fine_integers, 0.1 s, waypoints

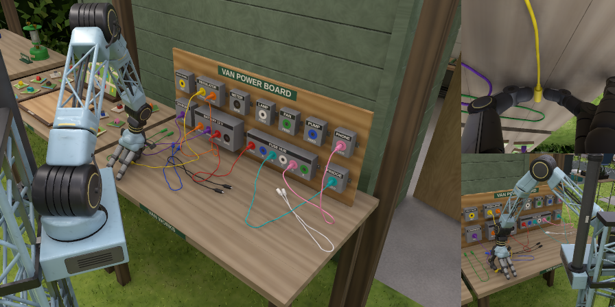R 253 605 5, -22 12 -97, -69 -72 6, 17, tips 0 -21 157, 30 124 157, 0 19 160, -30 125 157. Base. Camera 178 -888 985, 29 79 -54, 94 -34 1
25265,60536,452,-28593,11593,3866,1650,0,-2109,15663,3034,12441,15718,0,1871,15991,-3034,12450,15723,0,0,0

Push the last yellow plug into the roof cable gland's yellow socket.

25197,60434,251,-28694,11476,3909,864,0,-1909,15763,3034,12428,15744,0,1235,15994,-3034,12490,15706,23,1,-5
